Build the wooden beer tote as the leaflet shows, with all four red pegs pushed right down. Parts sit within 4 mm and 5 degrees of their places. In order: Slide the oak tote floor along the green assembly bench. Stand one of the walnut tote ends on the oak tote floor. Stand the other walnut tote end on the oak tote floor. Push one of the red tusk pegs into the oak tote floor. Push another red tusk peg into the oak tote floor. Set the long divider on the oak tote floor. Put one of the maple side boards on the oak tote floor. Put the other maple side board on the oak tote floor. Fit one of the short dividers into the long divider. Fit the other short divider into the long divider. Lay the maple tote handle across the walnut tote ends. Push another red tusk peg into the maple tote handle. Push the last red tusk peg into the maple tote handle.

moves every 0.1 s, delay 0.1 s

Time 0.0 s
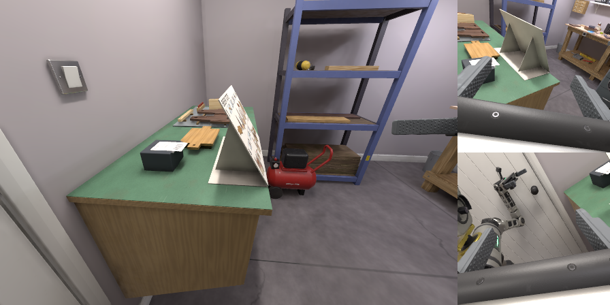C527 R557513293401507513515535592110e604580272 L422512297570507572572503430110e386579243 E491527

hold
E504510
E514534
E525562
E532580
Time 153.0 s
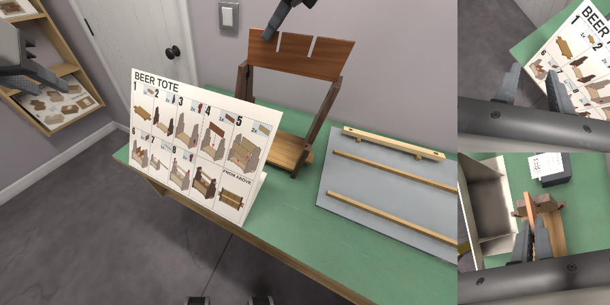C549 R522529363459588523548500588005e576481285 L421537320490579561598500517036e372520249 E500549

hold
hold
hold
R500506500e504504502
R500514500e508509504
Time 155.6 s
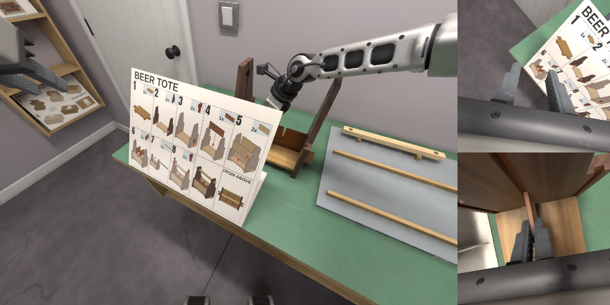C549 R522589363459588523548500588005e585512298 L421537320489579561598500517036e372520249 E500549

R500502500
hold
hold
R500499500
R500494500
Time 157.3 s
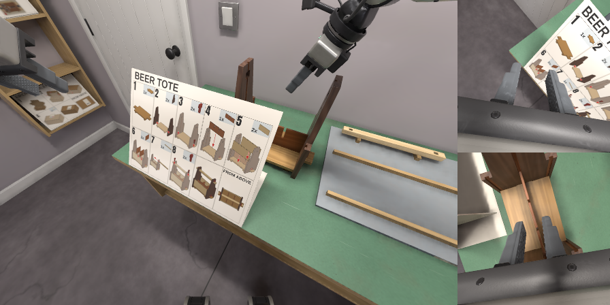C549 R542551352469590530556492582024e603495278 L421537320490579561598500517036e372520249 E500549

R533467482500505497500
R536478480499508498500
R540492478498511499500e524514474
R544504476498513500500e527524473
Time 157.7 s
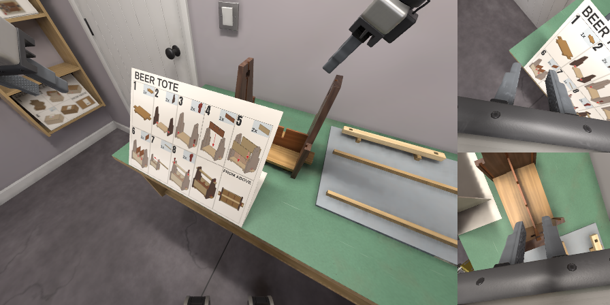C549 R559536342477591534564488576024e614495263 L421537320490579561598500517036e372520249 E500549

R546513475497514500500e527532473
R546517474497515500500
R547518474497516501500
R547517474497516501500
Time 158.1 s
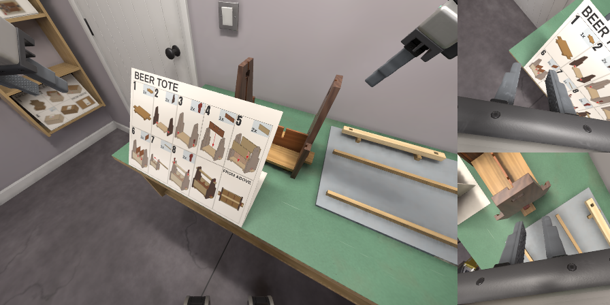C549 R579542331483592535579491560024e625510249 L421537320490579561598500517036e372520249 E500549

R547518473497515501500
R547518473497515500500
R547518474496516500500
R547517474496516501500
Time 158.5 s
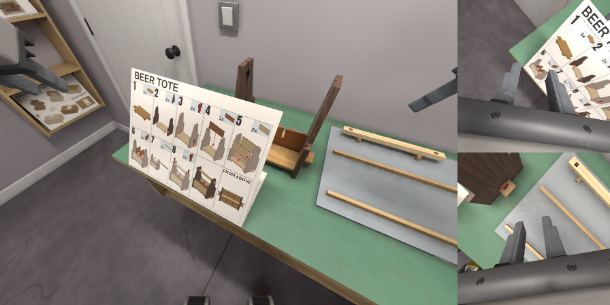C549 R599549319490593535591495540024e629527236 L421537320490579561598500517036e371520249 E500549

R547517473497516501500
R547518473497515500500
R547518473496515500500
R547518473496516501500
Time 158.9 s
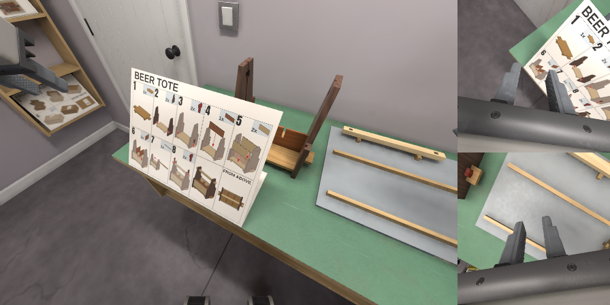C549 R619557307496594533598498518024e628541225 L421537320490579561598500517036e372520249 E500549

R548518473497516501500
R548517472497515500500e495507478
R547517472497516500500e496501480
R546517473497516500500e496499482
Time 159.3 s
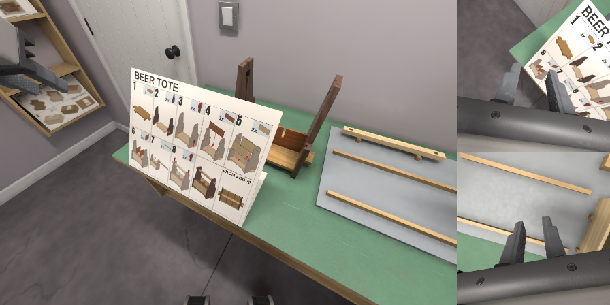C549 R637563297501596529600500497024e626545218 L421537320490579561598500517036e371520249 E500549

R547517473497515501500
R547517473497515501503
R546517473497516500500
R544516474497515500500e499501497
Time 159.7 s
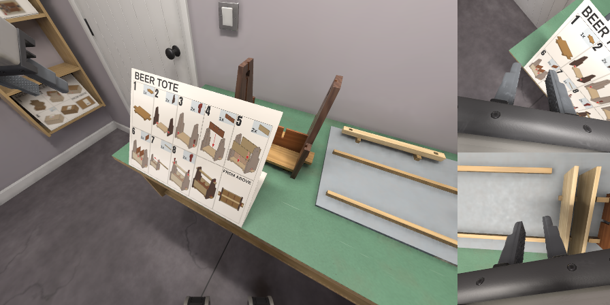C549 R660572283506597523596501471027e625545211 L421537320490579561598500517036e371520249 E500549

R539514477498513500500e500502501
R530511483498510500500
R519507489499507500500
R510503494
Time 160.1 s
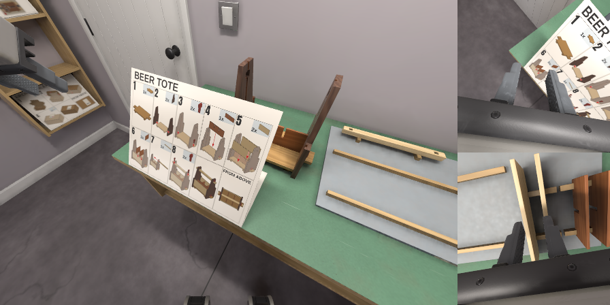C549 R675578274509598519589501454027e625545212 L421537320489579561598500517036e371520249 E500549

R504501498499501499500
hold
hold
hold
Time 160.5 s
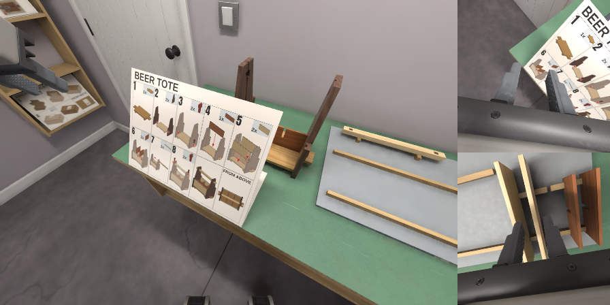C549 R677578273510598518588500453027e625545212 L421537320489579561598500517036e372520249 E500549

R500504500
R500510500
R500518500
R501524500501500500500
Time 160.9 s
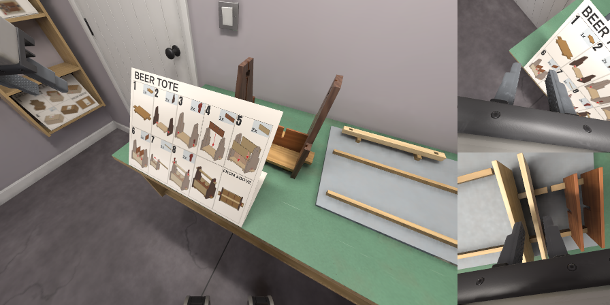C549 R677581273510598518588500453027e625545211 L421537320489579561598500517036e372520249 E500549

R501524500e497508497
R500520500e498508499
R500513501
R500506500
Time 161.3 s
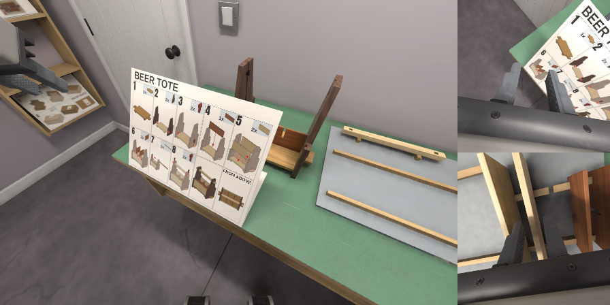C549 R677591273510598519588500453027e624548210 L421537320489579561598500517036e372520249 E500549

hold
hold
R500500500500500500479
hold
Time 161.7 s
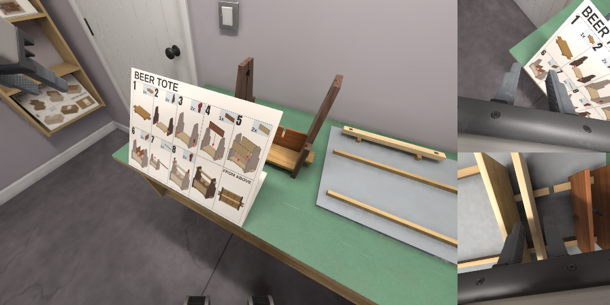C549 R677591273510598519588500453022e624548210 L421537320489579561598500517036e372520249 E500549

hold
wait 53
R500499500
R500497500
R500492500
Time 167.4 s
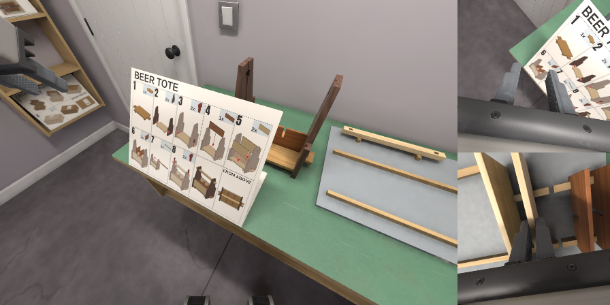C549 R677591273510598519588500453007e623548210 L421537320489579561598500517036e372520249 E500549

R500483501
R500476501
R499473500
R499471500e503495506
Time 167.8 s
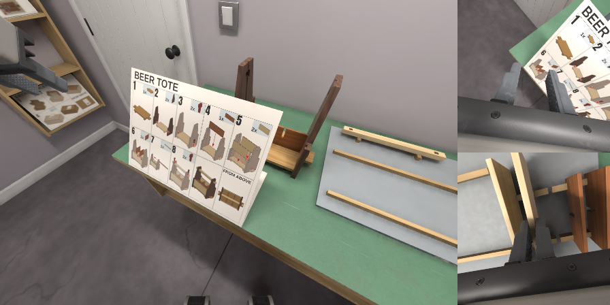C549 R677582273510598519588500453007e624545211 L421537320489579561598500517036e372520249 E500549

R498465501498498498500e503495508
R495460503497497497500
R490465508497495497500
R486475512498493497500
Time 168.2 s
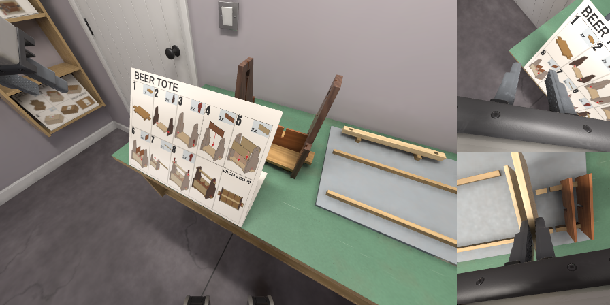C549 R676568274512598517590496456007e626543214 L421537320489579561598500517036e372520249 E500549

R479484521499490496500e502491503
R472490529500487496500
R466493535501485496500
R463493538501484496500
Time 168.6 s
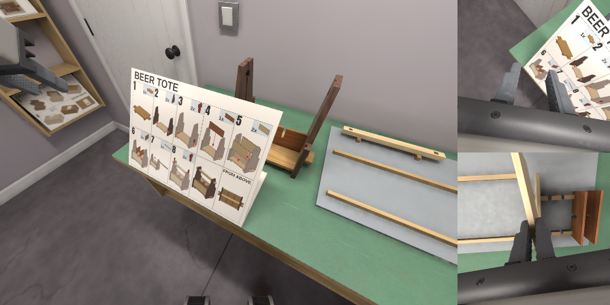C549 R663561286516597519596489475007e627538217 L421537320489579561598500517036e372520249 E500549

R462492539501484496500
R462492539501484496500
R462492538500483496500
R462492538500483495500
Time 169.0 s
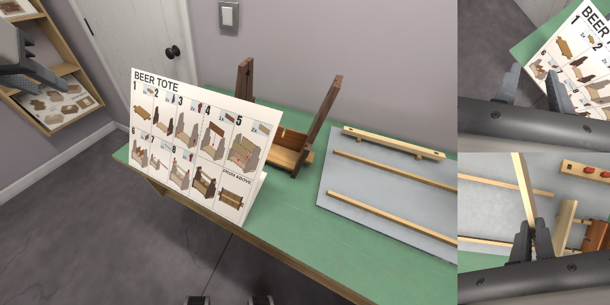C549 R649558301517596523599484496007e629535222 L421537320489579561598500517036e372520249 E500549

R463492539501483495500
R463492539501484496500
R462492539501484496500
R461492539501483496500
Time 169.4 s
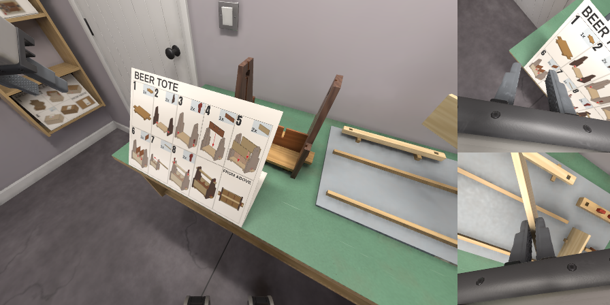C549 R632555319517595528595477520007e629528234 L421537320489579561598500517036e372520249 E500549

R461492537501484496500
R460493536500485497500e492482533
R458495533499485499500e489480535
R456497531498487501500
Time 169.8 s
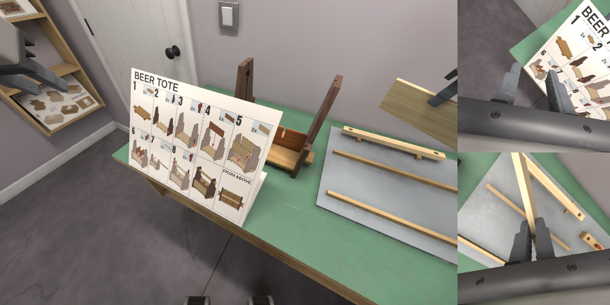C549 R612552337514594532585472545007e626519253 L421537320489579561598500517036e372520249 E500549

R453500528497488503500
R452500527496488504500
R452500526496489504500
R451500526496489504500
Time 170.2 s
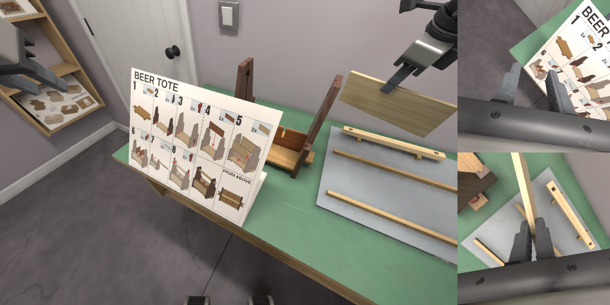C549 R594552348505596528578479559007e620515265 L421537320489579561598500517036e372520249 E500549

R451501526496489504500
R452500526496489504500e469492535
R452500526496489504500e466493533
R452500526497489504500e463497532
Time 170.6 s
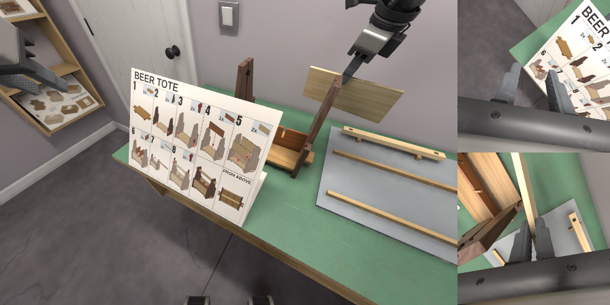C549 R570552361494598521566489574007e604511285 L421537320489579561598500517036e372520249 E500549

R452500525497489504500e459500532
R453500525496489504500e454501529
R458501522497490504500
R466502517497492503500
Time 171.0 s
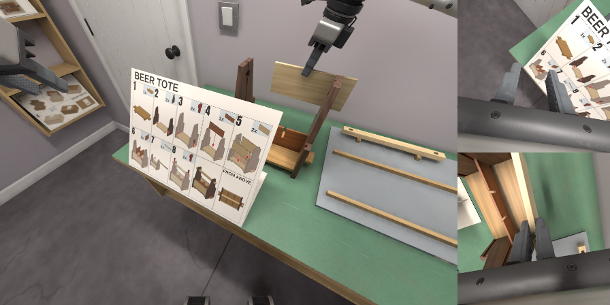C549 R550553371485598513553497584007e585511298 L421537320489579561598500517036e372520249 E500549

R477506509498495502500
R485510502500497501500
R493511498
R497509496
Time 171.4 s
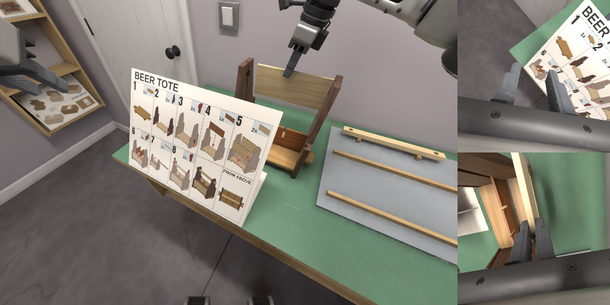C549 R542557373482598511549500587007e578514301 L421537320489579561598500517036e372520249 E500549

R499505497
hold
R500500500
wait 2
R501501500499500500500
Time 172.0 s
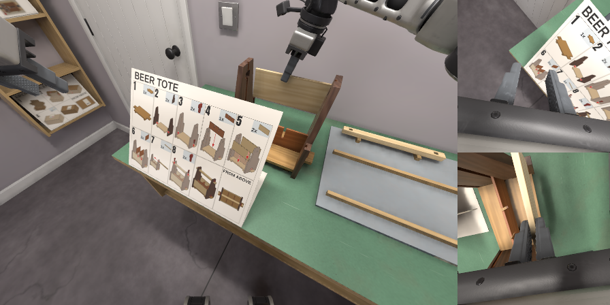C549 R542558373482598511549499587007e579514301 L421537320489579561598500517036e372520249 E500549

R501503500
R500505500
R500505500500499501500
R500505500
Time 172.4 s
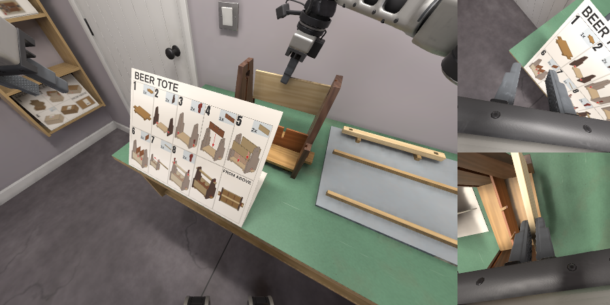C549 R542560373482598510549500587007e579515301 L421537320489579561598500517036e372520249 E500549

R500505500500500500500
R500505500
R500503499
hold
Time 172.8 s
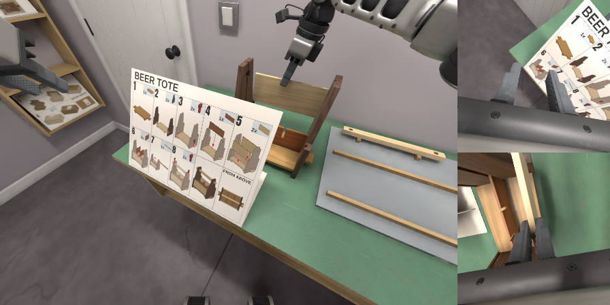C549 R542562373481598510548501588007e580516301 L421537320489579561598500517036e372520249 E500549

hold
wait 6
R500504500
R500510500
R500519500
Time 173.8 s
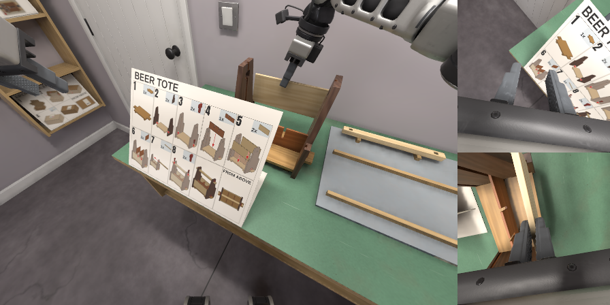C549 R542563373481598510548500588007e580517301 L421537320489579561598500517036e372520249 E500549

R500526500
R500531499
R500531499
R500526500
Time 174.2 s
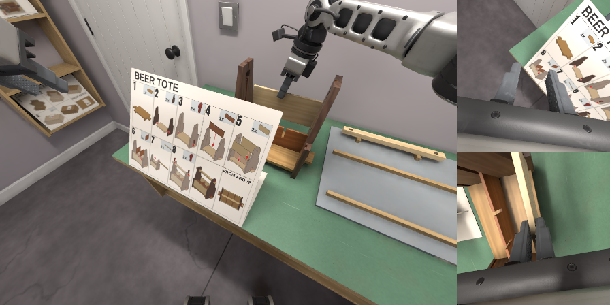C549 R542575373481598510548500588007e582523301 L421537320489579561598500517036e372520249 E500549

R500521500
R500516500
R500513500
R501508500
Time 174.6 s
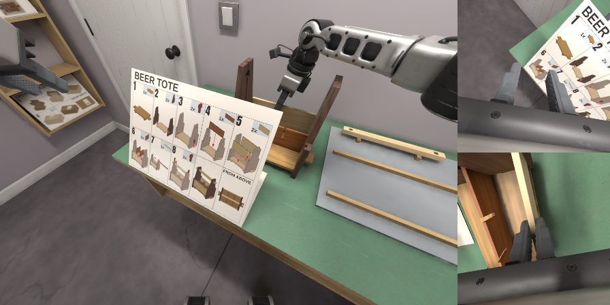C549 R542584373481598510548500588007e582527302 L421537320489579561598500517036e372520249 E500549

R500505500
R500502500
hold
hold
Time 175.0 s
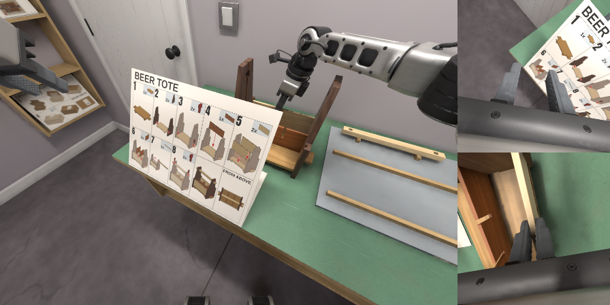C549 R542586373481598510548500588007e582528302 L421537320489579561598500517036e372520249 E500549

R500501500500500500518
hold
hold
hold
hold
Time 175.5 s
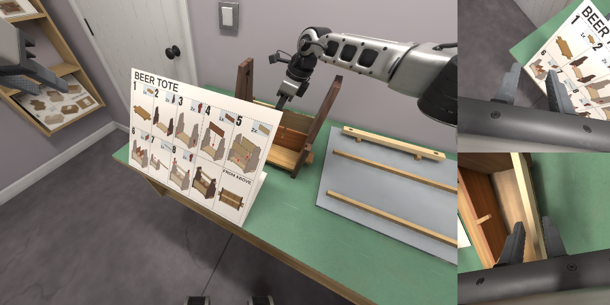C549 R542586373481598510548500588025e582528302 L421537320489579561598500517036e372520249 E500549

hold
R500494500
R500485500
R502477499500501500500
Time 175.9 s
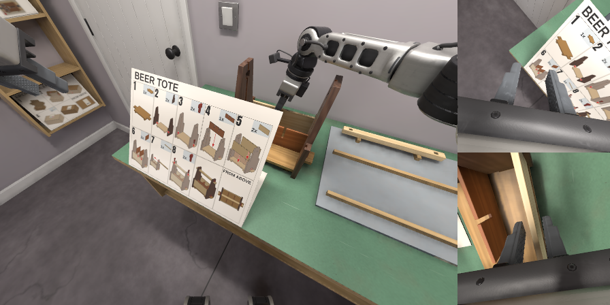C549 R542585373481598510548500588025e582527302 L421537320489579561598500517036e372520249 E500549

R506472498500502500500
R514469497501504500500
R524471494501507499500
R533471493501510499500
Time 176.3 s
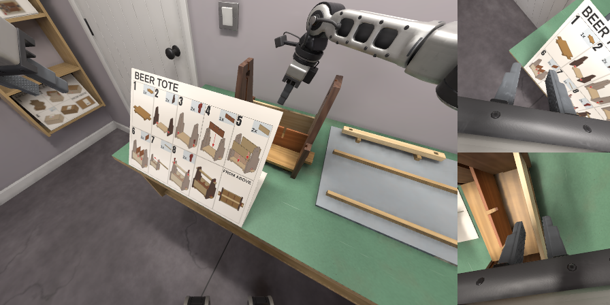C549 R545574372482598511551500586025e585522300 L421537320490579561598500517036e372520249 E500549

R538468492501511499500
R541466490502512500500e526483482
R542466489502513500500e525484480
R543473486502513499500e525489479
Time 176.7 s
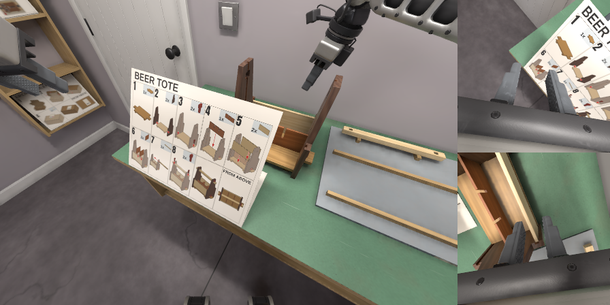C549 R563558368485597517567497575025e599513290 L421537320490579561598500517036e372520249 E500549

R543482482502513500500e528493475
R543493477502514500500
R543503472502515501500
R543510469503515501500
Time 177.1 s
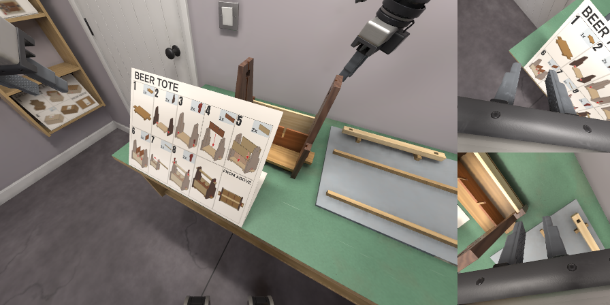C549 R580551360489597523579494561025e609512281 L421537320490579561598500517036e372520249 E500549

R543512468503515501500
R543512468503514501500
R543512467503514501500
R543512467503515501500
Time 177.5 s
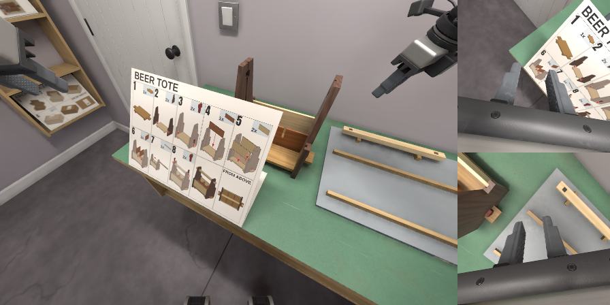C549 R599556346494595529591493541025e622518262 L421537320490579561598500517036e372520249 E500549

R543512467503515501500
R543513467503515501500
R543513467502515501500
R543513467502515501500
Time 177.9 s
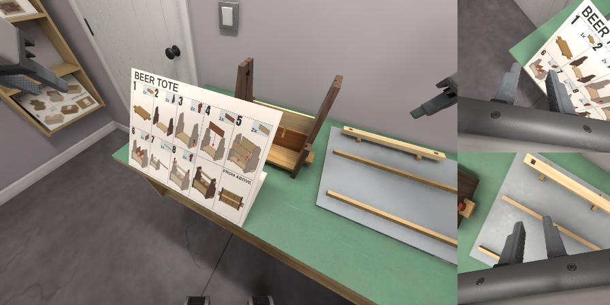C549 R620562330500593536598493516025e629527238 L421537320490579561598500517036e372520249 E500549

R543513467503515501500
R544512467503515500500e497517463
R544512467503515501500
R543513467503515501500
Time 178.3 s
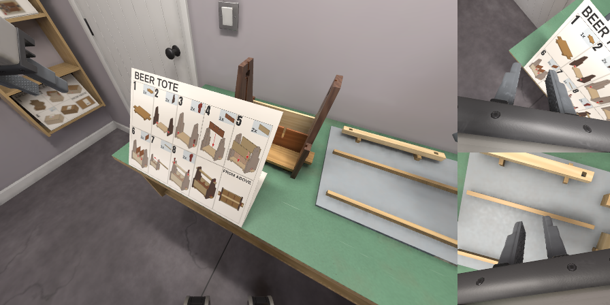C549 R637567317507592539600494496025e629533225 L421537320490579561598500517036e372520249 E500549

R544513466503515501500
R543512467503515501500
R544512467503515500500
R541512468503514500500e493509481
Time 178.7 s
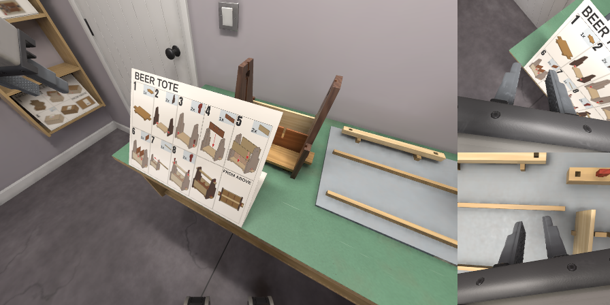C549 R658573300515590541596497470025e625538210 L421537320490579561598500517036e372520249 E500549

R536511471503513501500e494509486
R529508478502510501500e496507492
R519505486501506500500
R510503492500503500500
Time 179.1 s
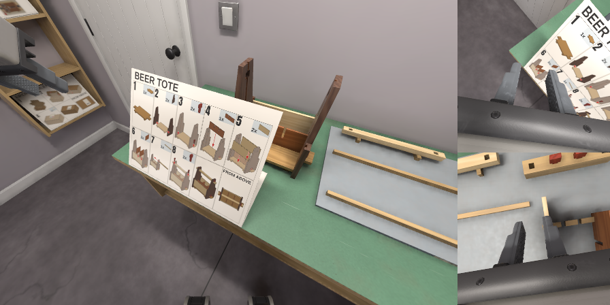C549 R672577290521589542590500455025e624541206 L421537320490579561598500517036e371520249 E500549

R504501497500502500500
hold
hold
hold
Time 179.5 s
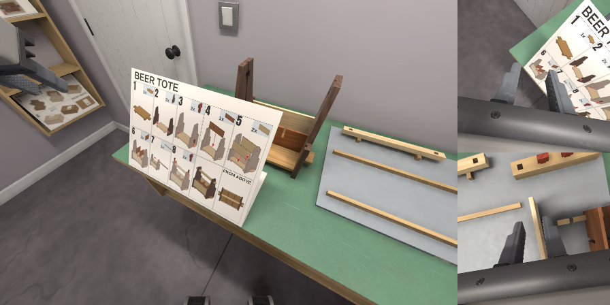C549 R674578287522588541588500452025e623541205 L421537320489579561598500517036e372520249 E500549

hold
R500500501
hold
R500500501
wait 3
R500507500500499499500
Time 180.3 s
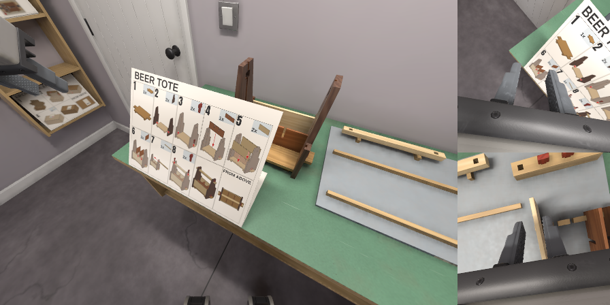C549 R674578288522588541588500452025e624541206 L421537320489579561598500517036e372520249 E500549

R501515500
R501520500
R500522500
R500522500
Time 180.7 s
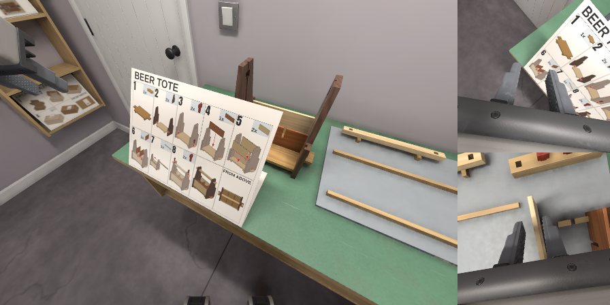C549 R675583288522588541588499453025e623541205 L421537320489579561598500517036e372520249 E500549

R500519499e499505500
R500512499
R500505500
hold
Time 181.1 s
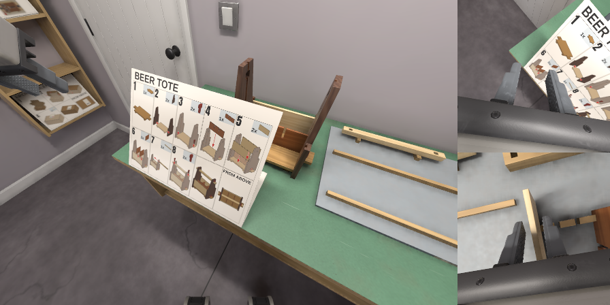C549 R675591288523588541588499453025e623543205 L421537320489579561598500517036e371520249 E500549

hold
R500500500500500500475
hold
hold
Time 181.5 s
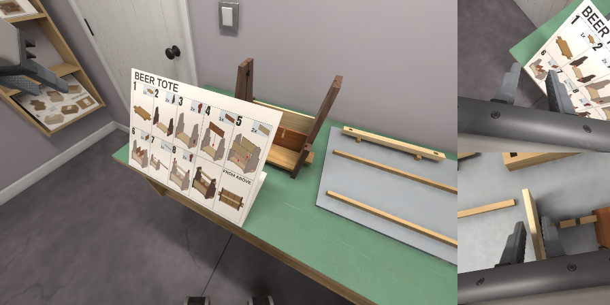C549 R675592288523588541588499453007e623543205 L421537320489579561598500517036e372520249 E500549

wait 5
R500499500
R500495500
R500489500
R500481500
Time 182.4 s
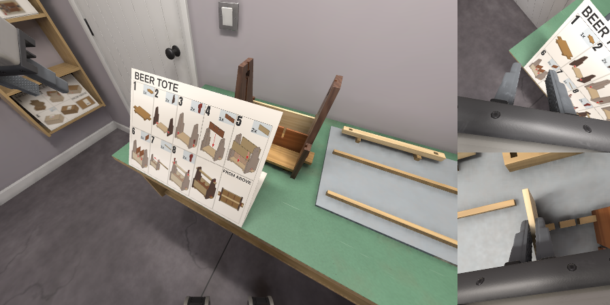C549 R675591288523588541588499453007e623543205 L421537320489579561598500517036e371520249 E500549

R499474501
R497472500500499500500
R493474501500498500500e500500500
R483479502500496500500e499503498
